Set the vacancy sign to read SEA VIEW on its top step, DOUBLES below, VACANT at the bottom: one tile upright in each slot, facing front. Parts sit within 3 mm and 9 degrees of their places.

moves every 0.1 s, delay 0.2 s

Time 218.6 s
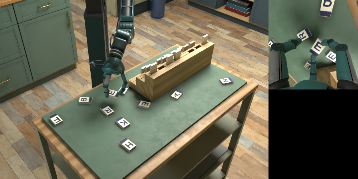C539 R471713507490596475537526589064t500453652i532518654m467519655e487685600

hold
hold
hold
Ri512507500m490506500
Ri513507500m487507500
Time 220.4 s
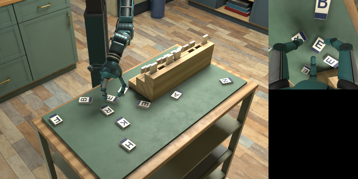C539 R471712507494597475540525588061t500462653i534520652m466520652e486684599

R494487500501509471500t500503499i498499499m503499499
R494496503503510469500t500509498i492495497m508495497
R495499504503510469500t500502500i498499500m502499500
R496504507503511469500t500505499i493496498m507496498
R496509509505511470500t500496501i503502502m497502502
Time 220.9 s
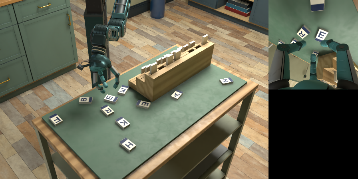C539 R469705508536589474560499580043t500470651i526515651m474515651e474678596

R496521509506511474500
R497530508507510479500
R500533506505506488500
R500527503
R501516501
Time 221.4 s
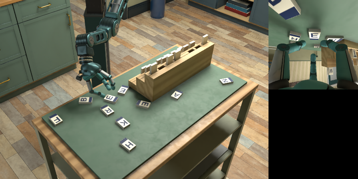C539 R468716512565571473566465566050t500466652i529517653m472516653e466679600

hold
hold
hold
R499500500t500505500i495497500m505497500
Rt500511500i490494500m510494500
R499499501t500511500i489494500m511494500
